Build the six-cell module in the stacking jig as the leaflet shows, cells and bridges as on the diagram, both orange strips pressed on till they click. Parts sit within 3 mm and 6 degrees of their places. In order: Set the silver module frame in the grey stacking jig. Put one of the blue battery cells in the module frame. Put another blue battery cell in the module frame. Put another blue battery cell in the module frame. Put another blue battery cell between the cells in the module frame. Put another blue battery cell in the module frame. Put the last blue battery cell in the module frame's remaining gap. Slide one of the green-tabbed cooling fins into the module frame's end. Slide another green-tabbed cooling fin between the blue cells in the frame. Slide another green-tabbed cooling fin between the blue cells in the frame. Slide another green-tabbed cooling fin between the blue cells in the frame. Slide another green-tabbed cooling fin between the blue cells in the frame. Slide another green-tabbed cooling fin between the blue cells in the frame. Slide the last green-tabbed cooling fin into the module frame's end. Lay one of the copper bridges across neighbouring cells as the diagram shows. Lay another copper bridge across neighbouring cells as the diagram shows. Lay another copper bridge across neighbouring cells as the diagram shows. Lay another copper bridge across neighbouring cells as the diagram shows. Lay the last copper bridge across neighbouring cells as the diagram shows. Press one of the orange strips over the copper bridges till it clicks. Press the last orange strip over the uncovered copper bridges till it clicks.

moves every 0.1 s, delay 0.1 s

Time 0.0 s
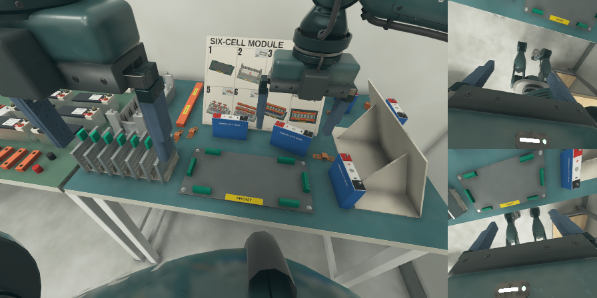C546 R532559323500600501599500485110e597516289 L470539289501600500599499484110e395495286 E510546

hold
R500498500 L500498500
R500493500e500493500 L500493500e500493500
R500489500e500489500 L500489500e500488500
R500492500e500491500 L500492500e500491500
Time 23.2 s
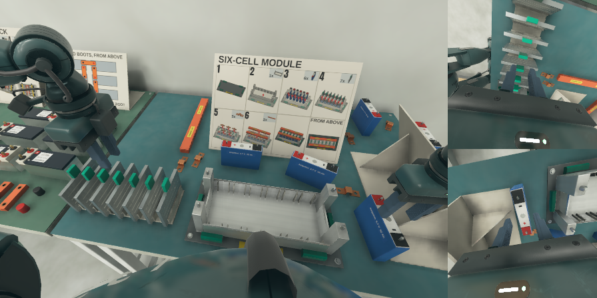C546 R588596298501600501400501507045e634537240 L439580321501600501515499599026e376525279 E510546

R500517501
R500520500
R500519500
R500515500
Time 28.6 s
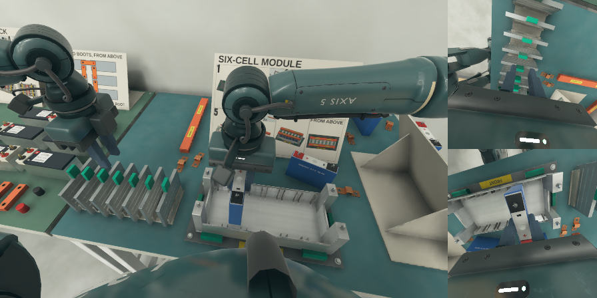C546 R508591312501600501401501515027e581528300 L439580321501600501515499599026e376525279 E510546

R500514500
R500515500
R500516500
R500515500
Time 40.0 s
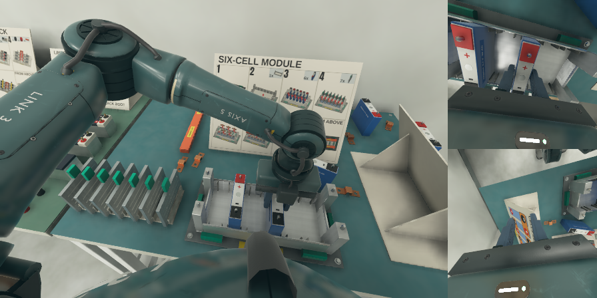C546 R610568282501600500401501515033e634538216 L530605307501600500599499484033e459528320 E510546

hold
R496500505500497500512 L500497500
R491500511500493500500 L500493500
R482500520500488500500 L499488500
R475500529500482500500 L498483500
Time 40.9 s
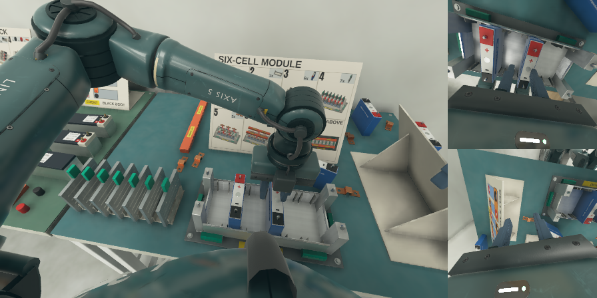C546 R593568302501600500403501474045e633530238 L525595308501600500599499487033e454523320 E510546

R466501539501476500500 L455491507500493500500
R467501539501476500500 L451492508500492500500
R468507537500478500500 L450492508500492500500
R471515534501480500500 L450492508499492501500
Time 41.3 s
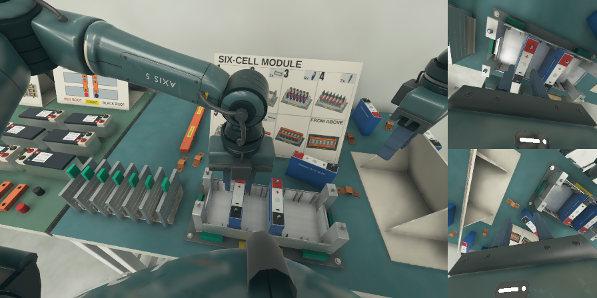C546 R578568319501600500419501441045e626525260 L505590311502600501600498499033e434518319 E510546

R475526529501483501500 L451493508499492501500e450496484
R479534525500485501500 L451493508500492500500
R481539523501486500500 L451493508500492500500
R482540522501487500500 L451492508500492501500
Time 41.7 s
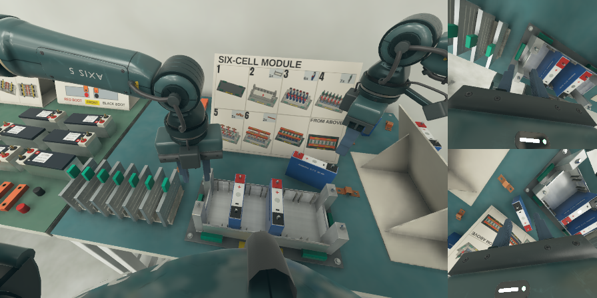C546 R566583333500600500439500421045e615530278 L480587315502600500599498512033e405518309 E510546

R486533517501490500500e486510516 L451492508500492501500
R490524512501492500500 L451493508500491501500e459507467
R495512507 L451493508500491501500e462507465
R498505503 L452492508500492500500e467509464
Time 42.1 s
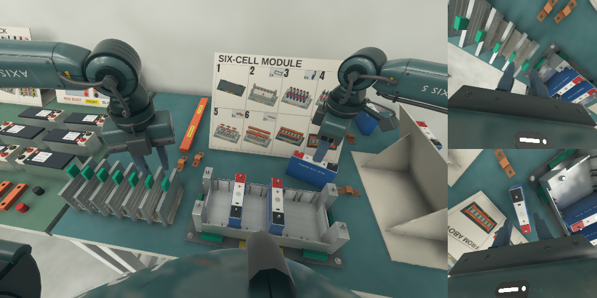C546 R561594339501600501449501414045e610533283 L458583319502600501597498525033e386522294 E510546

R500502500500500500500 L454493507500493500500
L460494506500494501500
L471496505500495501500
L483497504500497501500
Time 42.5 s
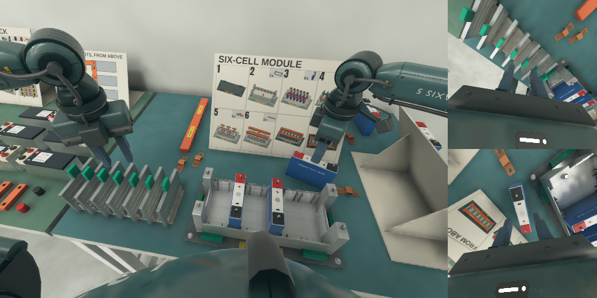C546 R561594339501600501450501414045e610533283 L441581321502600501594497534033e376527281 E510546

L492498502
hold
hold
hold
R500503500
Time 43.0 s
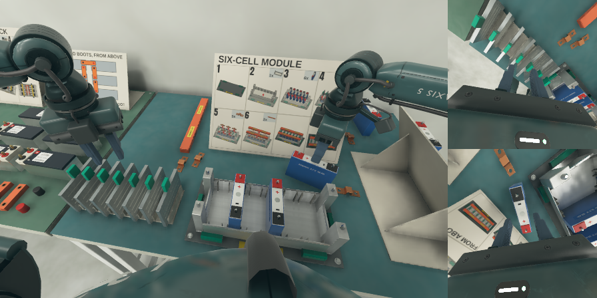C546 R561594339501600501450501414045e610533283 L439580322502600501594498535033e375528279 E510546

R500507500
R501512500
R501517500
R500520500
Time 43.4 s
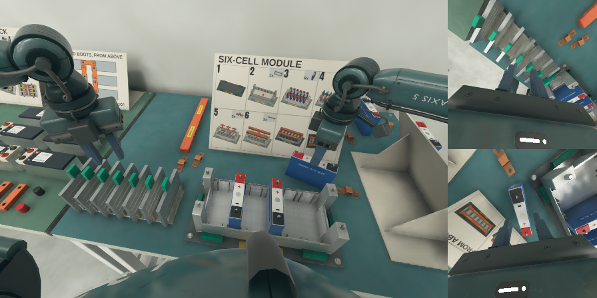C546 R561599339501600501449501414045e610536284 L439580322501600501594498535033e375528279 E510546

R500520500
R500515500
R500510500
R500505500
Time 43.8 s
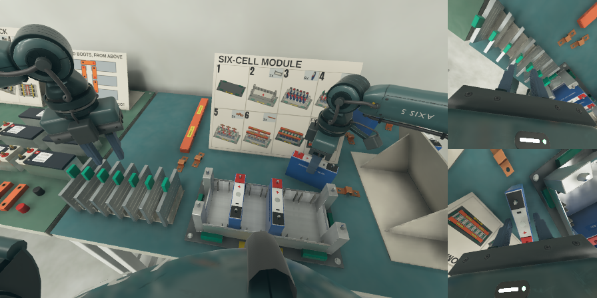C546 R561606339501600501449501414045e610539284 L439580322501600501594498535033e375528279 E510546

hold
hold
R500500500500500500460
R500500500500500500460
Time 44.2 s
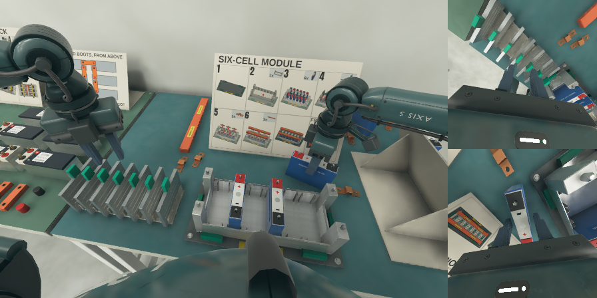C546 R561607339501600501449501414043e610539284 L439580322501600501594498535033e375528279 E510546

R500500500500500500461
hold
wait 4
R500497500
R499493500
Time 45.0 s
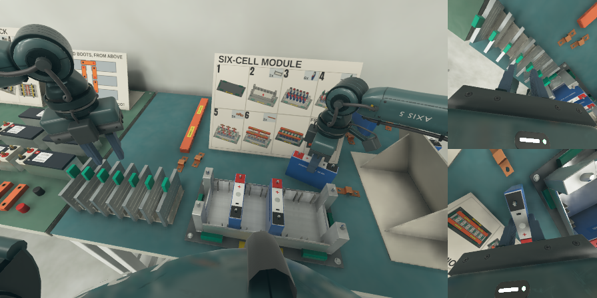C546 R561607339501600501449501414027e610539284 L439580322501600501594498535033e375528279 E510546

R498483500500498500500 L500500500
R495474498501495500500
R488464495501490500500
R481460492500484500500
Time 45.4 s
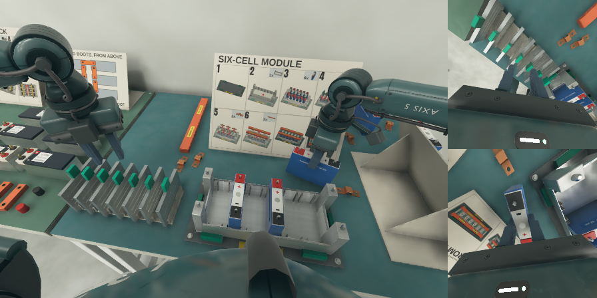C546 R559599338501600501454501411027e610535284 L439580322501600501594498535033e375528279 E510546

R474457490500478500500
R471458488500474500500
R469465488500473500500
R467474487500472500500
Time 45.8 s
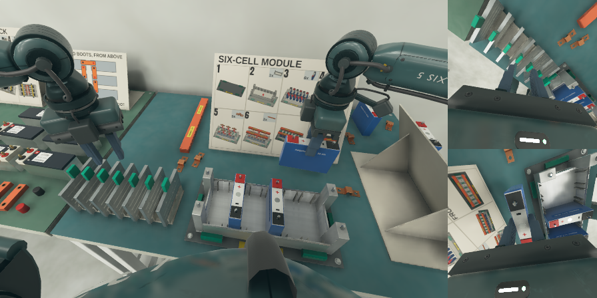C546 R548581334500600501488501401027e605527287 L439580322501600501594498535033e375528279 E510546

R466485486500471500500
R465493486500470500500
R464497486500469500500
R465499486500469500500
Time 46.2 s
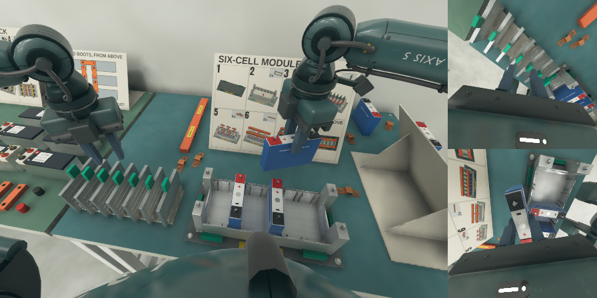C546 R533576328500600501533501406027e597526292 L439580322501600501594498535033e375528279 E510546

R465499486500470500500e477496512
R465498486500470500500
R465498486500469500500
R465499485500469500500
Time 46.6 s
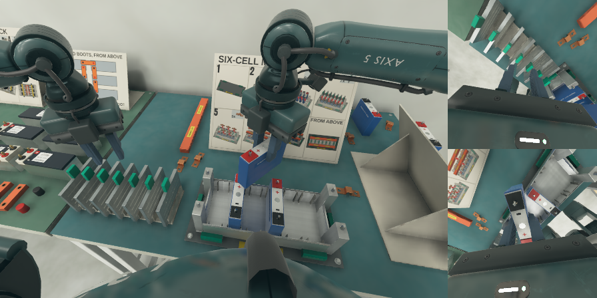C546 R517576321500600502573501432027e586525298 L439580322501600501594498535033e375528279 E510546

R465499486500470500500
R466501487500471500500
R472508489500475500500
R479516491500482500500
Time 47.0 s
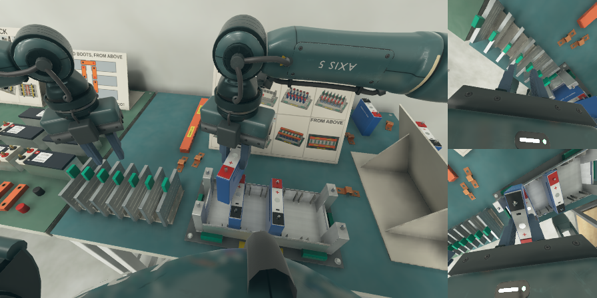C546 R502577315500600502596500471027e574527302 L439580322501600501594498535033e376528279 E510546

R488521495500490500500
R495521498500496500500
R499514499
R500505499
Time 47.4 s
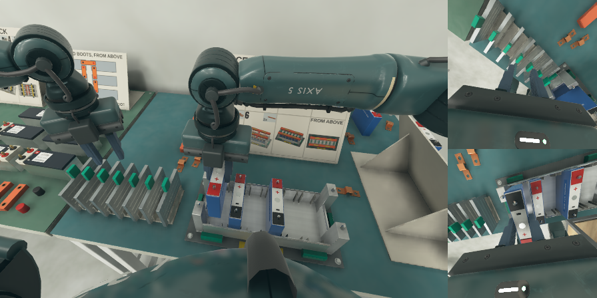C546 R497587313500600502599500485027e571532303 L439580322501600501594498535033e375528279 E510546

hold
hold
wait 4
R500500500
R500503501500499501500
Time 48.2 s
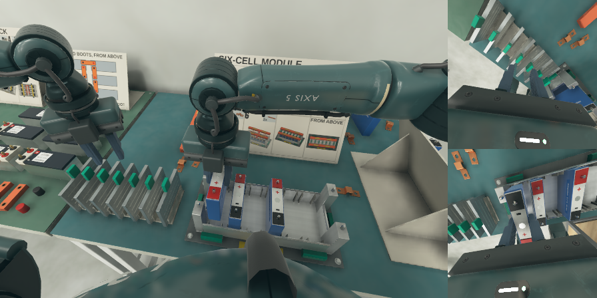C546 R497588313500600502599500484027e571532303 L439580322501600501594498535033e375528279 E510546

R501508501
R501512500499500500500
R500514499
R499514500
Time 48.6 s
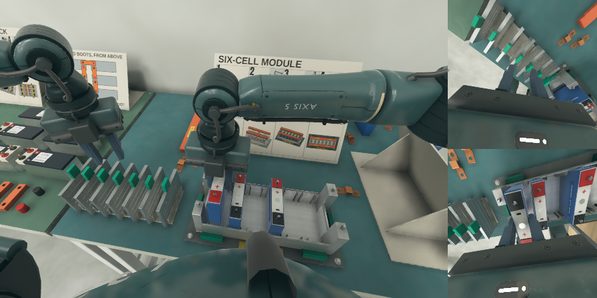C546 R497593314500600501599501485027e571535303 L439580322501600501594498535033e375528279 E510546

R500515500
R500516500
R500515500
R500513500
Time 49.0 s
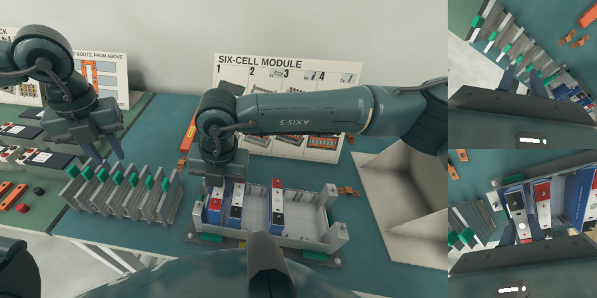C546 R497601314500600501599501485027e571539303 L439580322501600501594498535033e375528279 E510546

R500510500
R500506500
hold
R500500500
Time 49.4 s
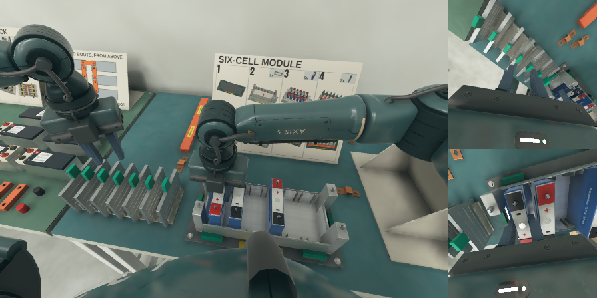C546 R497604314500600501599501485027e571541303 L439580322501600501594498535033e375528279 E510546

hold
hold
R500502500500500500510
R500502500500500500506
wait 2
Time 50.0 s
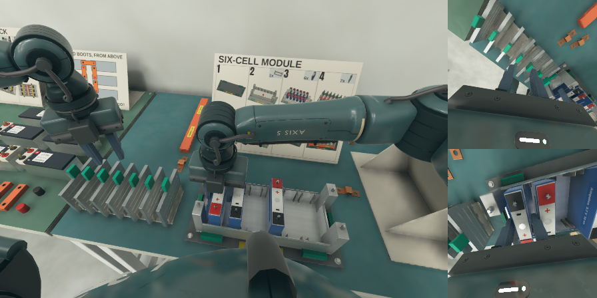C546 R497605314500600501599501485033e571541303 L439580322501600501594498535033e375528279 E510546

hold
hold
R500497500
R500493500
R500487500
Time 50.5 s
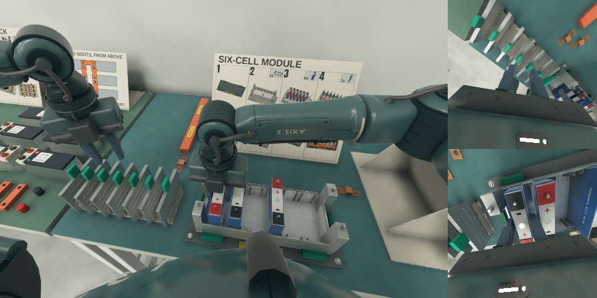C546 R497603314500600501599501485033e571540303 L439580322501600501594498535033e375528279 E510546

R501483500
R503481499500504500500
R506482498500508500500
R510485497500515500500
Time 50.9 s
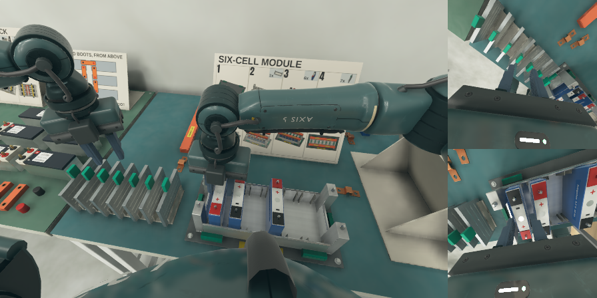C546 R498595313499600501598501479033e573536303 L439580322501600501594498535033e375528279 E510546

R514488496500521500500
R517491495500525500500
R518493494500528500500
R519493494500529500500e517493494
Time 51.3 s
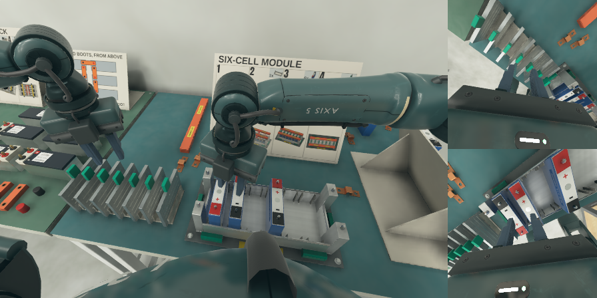C546 R505591311499600502583501445033e580534301 L439580322501600501594498535033e375528279 E510546

R519493494499529500500e518491493
R519494494499528500500
R519494494500528500500
R519493494500529500500
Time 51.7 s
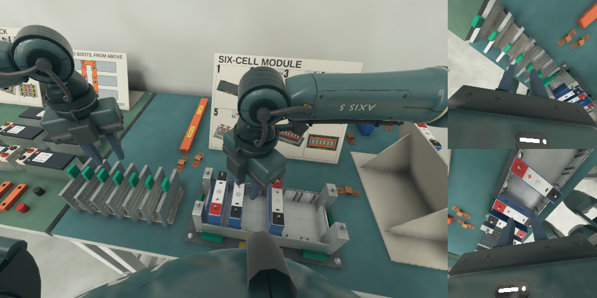C546 R513588309500600501556501417033e586531298 L439580322501600501594498535033e375528279 E510546

R519493494500528500500
R517494494500526499500
R515494495500523499500
R511496497500516500500
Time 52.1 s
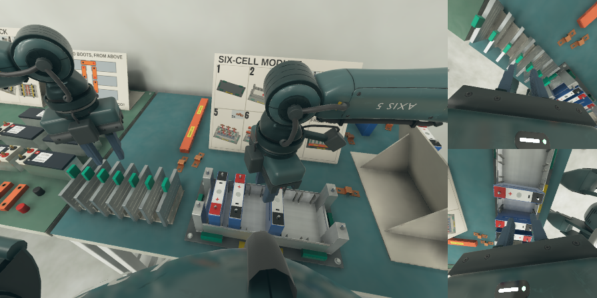C546 R522585306500600502514502401033e595528294 L439580322501600501594498535033e375528279 E510546

R507498498500510500500
hold
R500500500499501500500
hold
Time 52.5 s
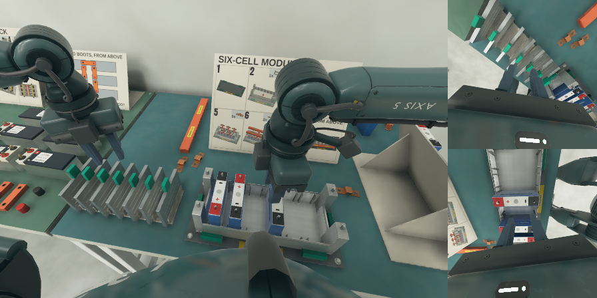C546 R523585306500600502505502400033e597528293 L439580322501600501594498535033e375528279 E510546

R500500500500500500500
hold
B499497504
B499492510
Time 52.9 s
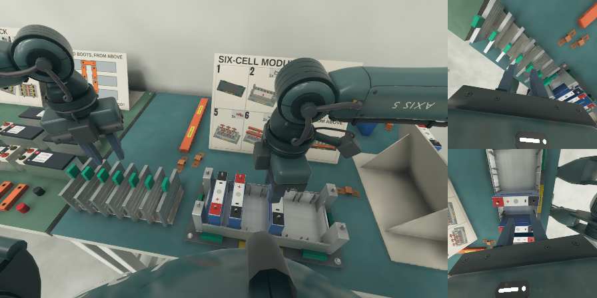C546 R523585306500600501505501400033e597528293 L439580322501600501594498535033e376528279 E510546

B498486516
B498481522
B498477528
B498473534
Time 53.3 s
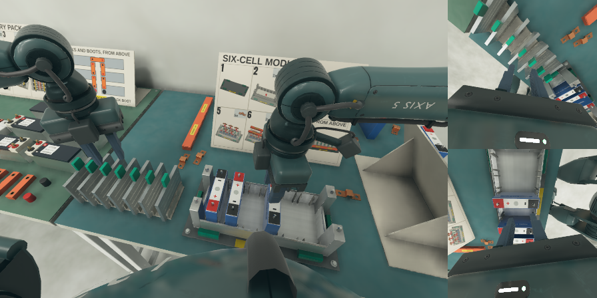C546 R523585306500600502505502400033e597528293 L439580322501600501594498535033e376528279 E510546

B497470538
B497467541
B497465542
B497464543
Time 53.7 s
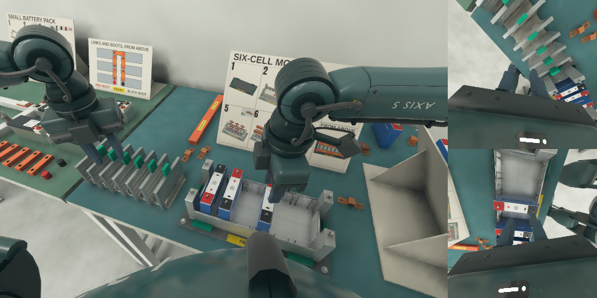C546 R523585306500600502505502400033e597528293 L439580322502600501594498535033e376528280 E510546

B497465543
B498466542
B498468540
B498470537
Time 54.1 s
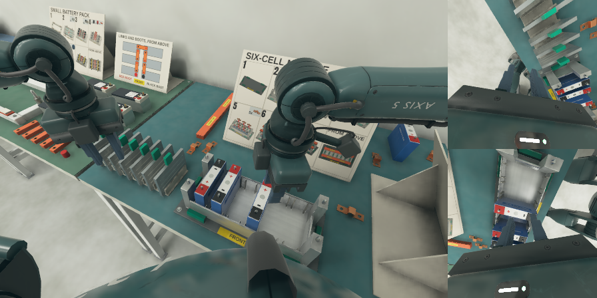C546 R523585306500600502505502400033e596528292 L439580322502600501594498535033e375528282 E510546

B497474533
B498478527
B498483521
B499488515
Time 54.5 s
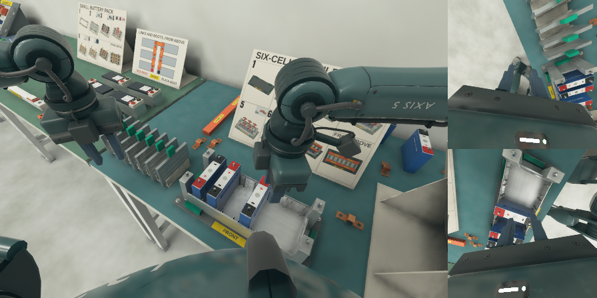C546 R523585306500600502505502400033e597528293 L439580322501600501594498535033e375528279 E510546

B499493509
hold
hold
hold
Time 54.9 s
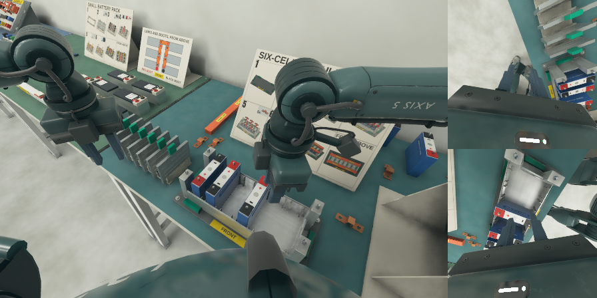C546 R523585306500600502505502400033e597528293 L439580322501600501594498535033e375528279 E510546

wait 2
E494500
E473501
E441502
E412504
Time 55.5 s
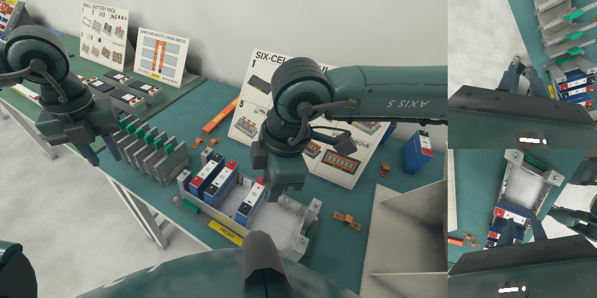C546 R519585307500600502511502401033e593528299 L434580318501600501591498541033e373528272 E506546

E397504
E402504
E427503
hold
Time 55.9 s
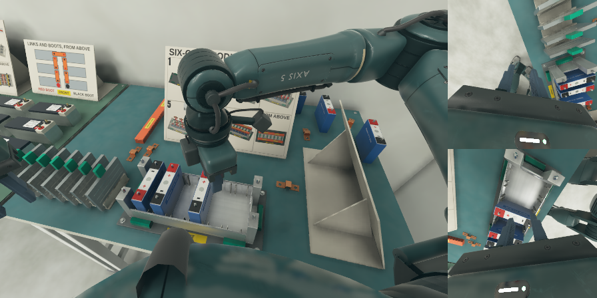C547 R486584308499600501551502414033e557528331 L404580283501600502567498575033e367527216 E482547

hold
hold
hold
hold
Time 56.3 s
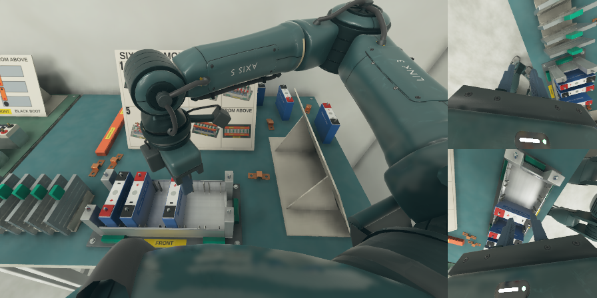C547 R478584307499600501559502419033e547528336 L399580274500600502559498581033e369527204 E476547

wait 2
R504499505500503500512
R509498512500507501500
R516496523499513502500
R522494532499518502500
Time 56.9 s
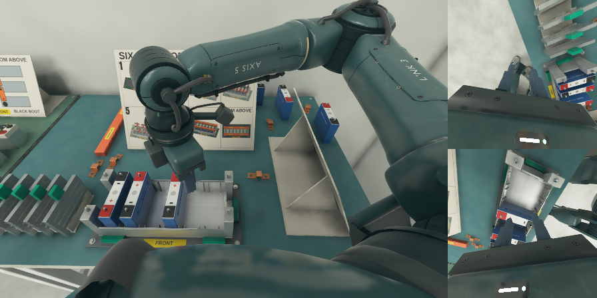C547 R481584310498600501552502415045e554528336 L399580274501600502559498581033e369527204 E476547

R527493538499521502500
R529492541499523503500
R530493543499524503500
R530494544500524502500
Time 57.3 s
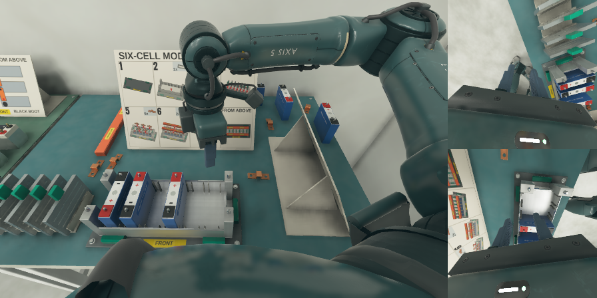C547 R492581325495600500526502403045e569529334 L399580274501600502559498581033e369527204 E476547

R530497543500524502500
R530498543501524503500
R531499544501524503500e525501488
R531500544501524503500e520499489
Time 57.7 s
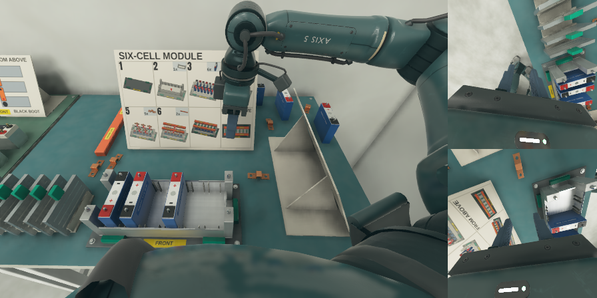C547 R507579347490599503484501401045e586531327 L399580274501600502559498581033e369527204 E476547

R530500544501524502500
R530500544502524502500
R531500544502524503500
R531500544502524503500
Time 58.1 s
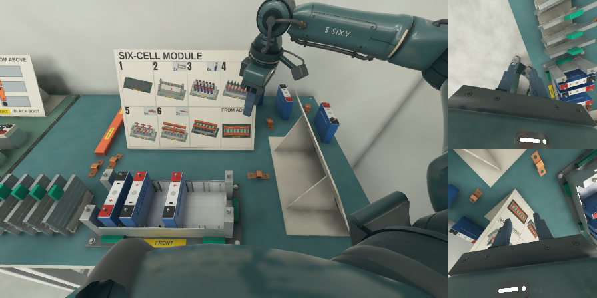C547 R519579364489599508453501412045e591531325 L399580274501600502559498581033e369527204 E476547

R531500544502524502500
R531501544503524501500
R531505544503524501500
R530510543503523502500
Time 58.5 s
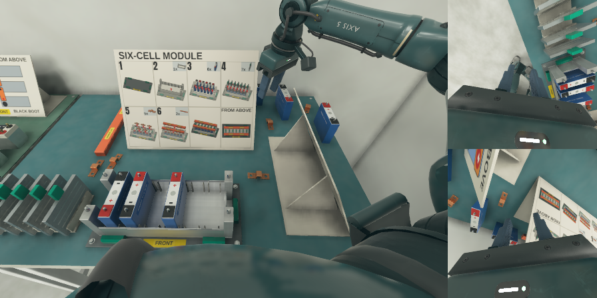C547 R535579386489598515421501439045e592533324 L399580274500600502559498581033e369527204 E476547

R530515542503523501500
R529518541503522501500
R528520541504522500500
R527520539504521500500e480505511
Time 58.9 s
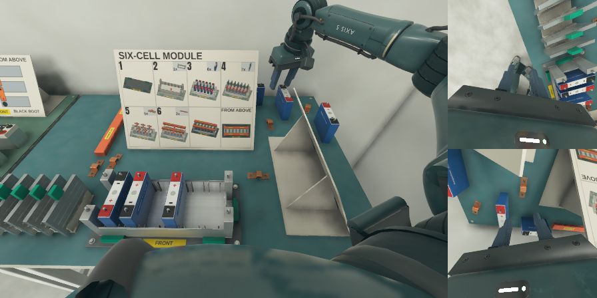C547 R549586405493597522405500470045e586536328 L399580274500600502559498581033e369527204 E476547

R522517531503517500500e480503510
R515511523502512500500
R508506513502507500500
R502503506
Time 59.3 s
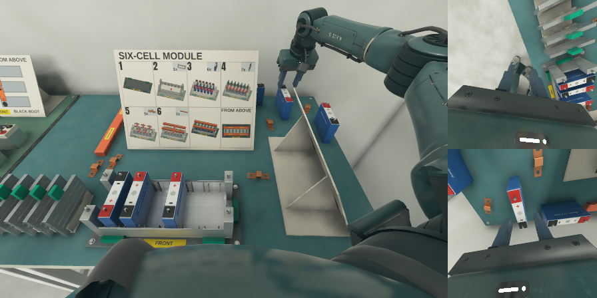C547 R557593417499597525400500493045e579537331 L399580274500600502559498581033e369527204 E476547

hold
R499500500500500500500
hold
hold
R500503500
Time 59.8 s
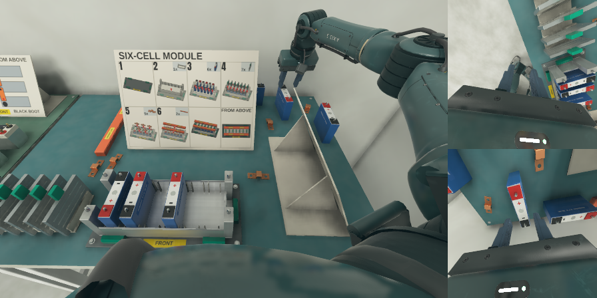C547 R558593418499597526400501494045e578537331 L399580274500600502559498581033e369527204 E476547

R501507500
R501512500
R500517499
R499521499500499500500
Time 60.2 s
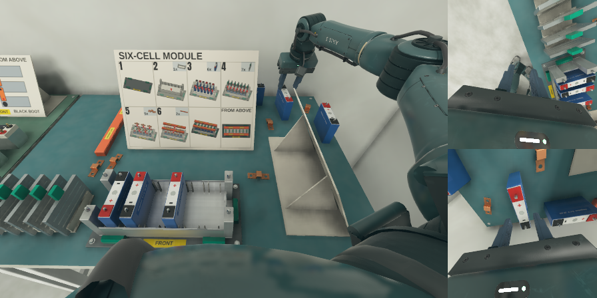C547 R558597418499597526400501494045e578540331 L399580274500600502559498581033e369527204 E476547

R500521500
R500516500
R500510500
R500505500
